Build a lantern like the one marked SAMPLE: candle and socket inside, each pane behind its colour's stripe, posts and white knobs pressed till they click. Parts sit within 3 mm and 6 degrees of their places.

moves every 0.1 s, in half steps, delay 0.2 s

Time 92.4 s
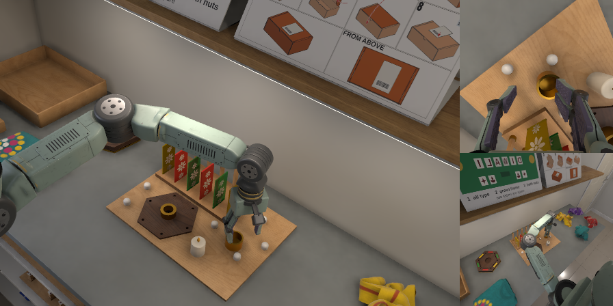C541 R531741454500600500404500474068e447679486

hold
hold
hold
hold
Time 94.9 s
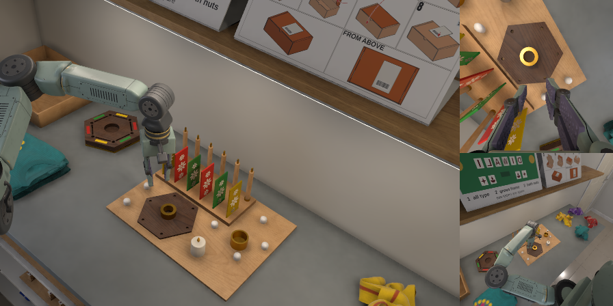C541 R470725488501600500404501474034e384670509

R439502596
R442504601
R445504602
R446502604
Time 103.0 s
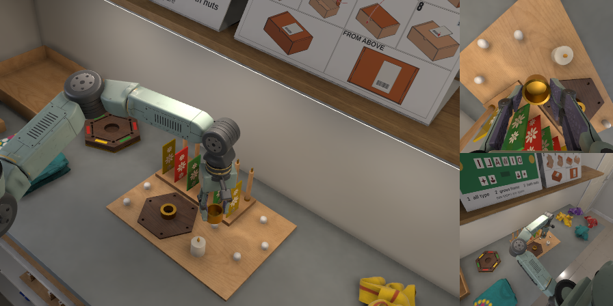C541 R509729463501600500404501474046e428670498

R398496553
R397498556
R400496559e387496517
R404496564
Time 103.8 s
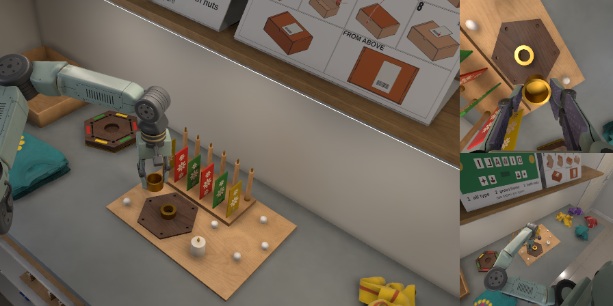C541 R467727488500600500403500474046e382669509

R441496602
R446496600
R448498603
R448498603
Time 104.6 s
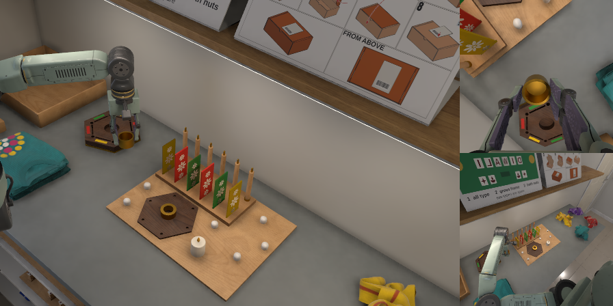C541 R442725530500600499403500474046e357676506

R448504603
R452512598
R464530577
R473548556
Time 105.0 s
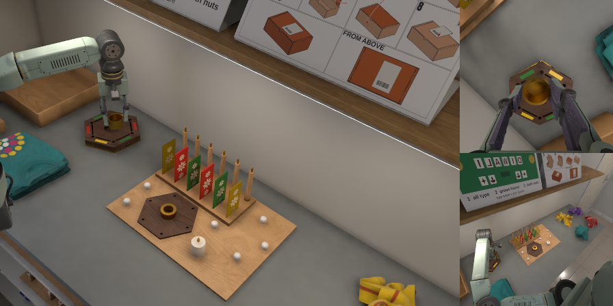C541 R431726552500600499404500474046e355678506

R486554533
R496544512
R501526502
R500508500
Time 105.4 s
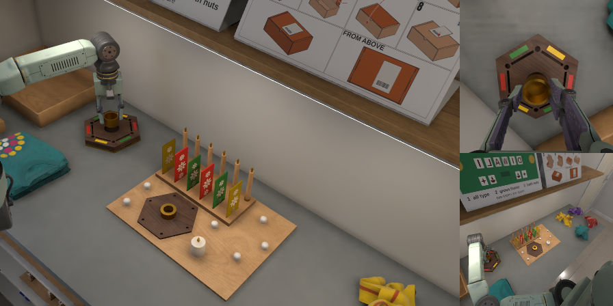C541 R426735562500600499404500474046e355682507

hold
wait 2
R500504500
R499508498
R499510498
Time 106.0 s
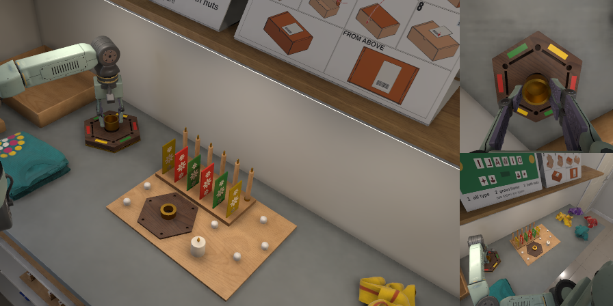C541 R426737562500600500404500474046e355684507

R500508500
R500510500
R500510500
R500510500
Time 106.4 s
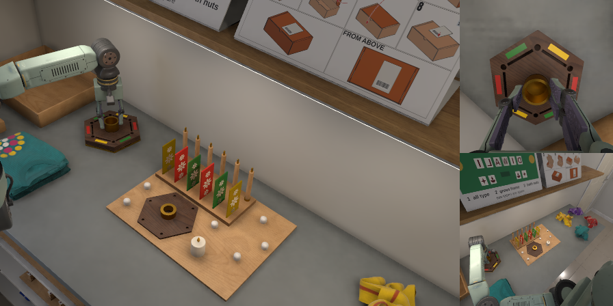C541 R426739562500600500404500474046e354685507

R500508500
R500510500
R500508500
R500506500
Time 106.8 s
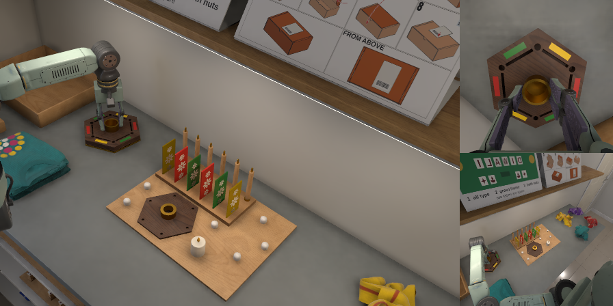C541 R426741562500600500404500474046e354686507

hold
hold
R500500500500500500516
hold
hold
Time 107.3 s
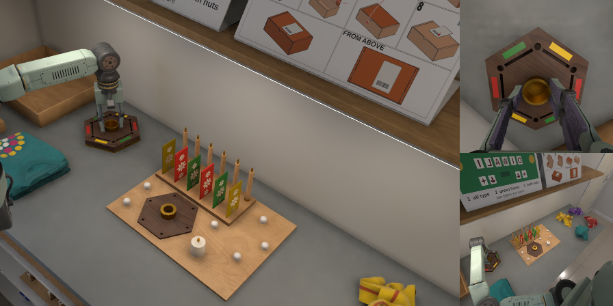C541 R426742562500600500404500474046e354686507

hold
hold
hold
R500490500
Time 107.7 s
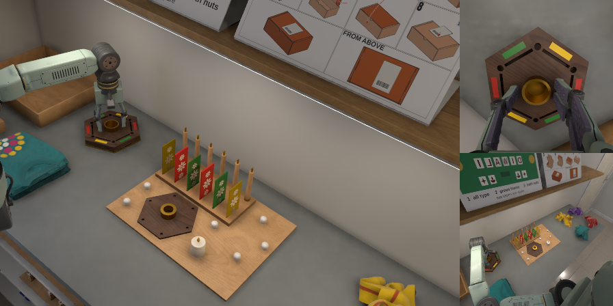C541 R426742562500600500404500474062e354686507

R500472500
R502454495
R509444482
R520450461500502500496
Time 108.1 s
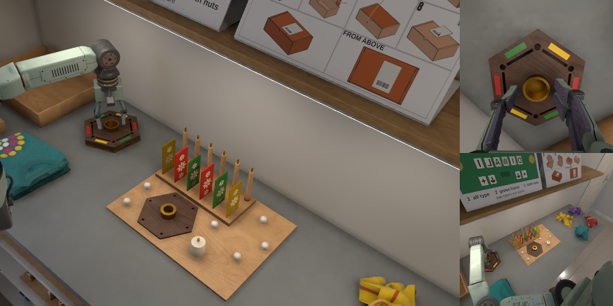C541 R426738562500600500404500474062e354685507

R534468435
R545486416500504500500
R551494404
R553500398497504499500
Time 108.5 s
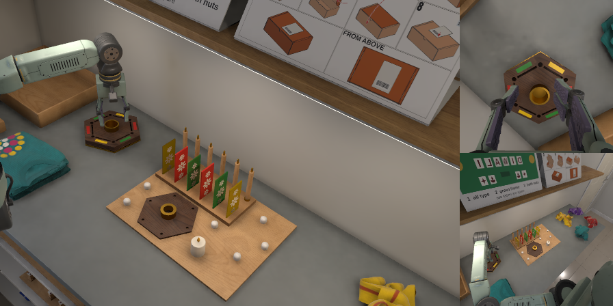C541 R431730552500600501403500475062e354680506

R556502395497504499500
R555500398498504501500
R555500398498504501500
R556500400497504499500
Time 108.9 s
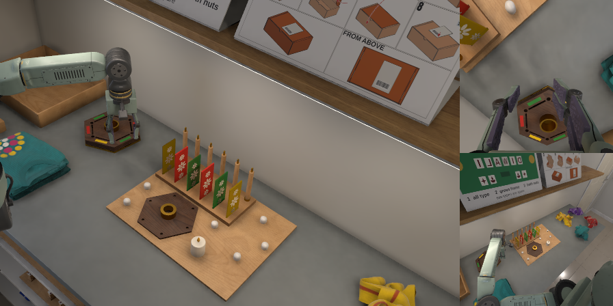C541 R443729530500600501403500478058e355678506

R558500399497506499500
R562500399
R563500401500504500500
R566500404500506500500
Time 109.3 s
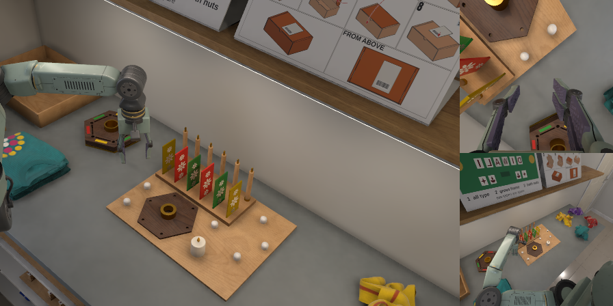C541 R454729509500600500402500481058e363676508

R568500406
R567502408497504499500
R568502406497506499500
R570500405
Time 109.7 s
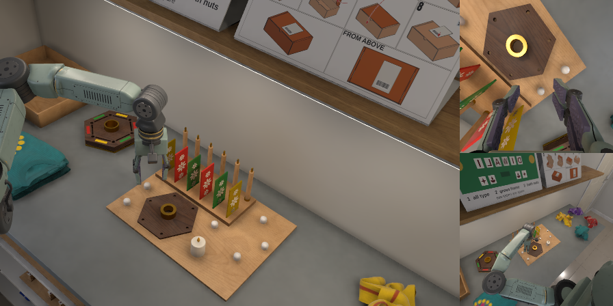C541 R469729489500600501401500484058e379672510

R568500410500504500500
R571500407499504498500
R569500408499504498500
R568500410499504498500
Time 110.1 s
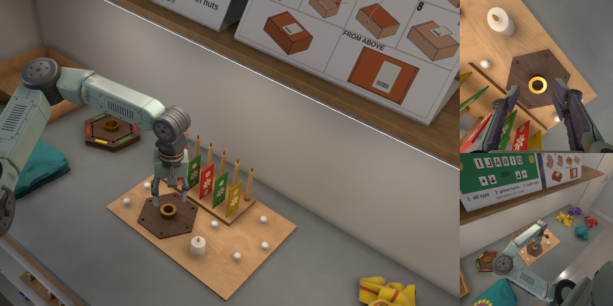C541 R483729469499600500401499487058e399670508

R568500410499504498500
R556500425
R540500445500502500500
R523500469
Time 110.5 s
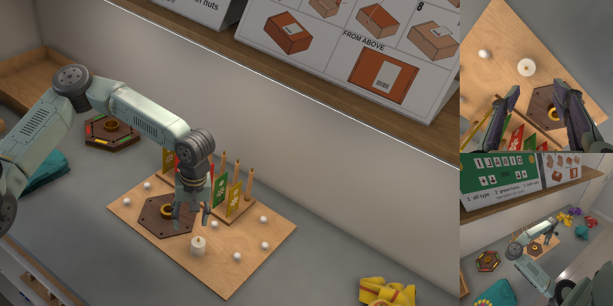C541 R498729450500600500400500490058e420669501

R511500488
hold
hold
hold
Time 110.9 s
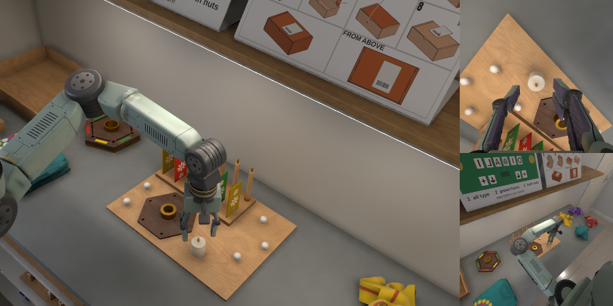C541 R502729444499600500400499491058e429669496

R498520501
R498540501
R500552500
R500546500
R500530500
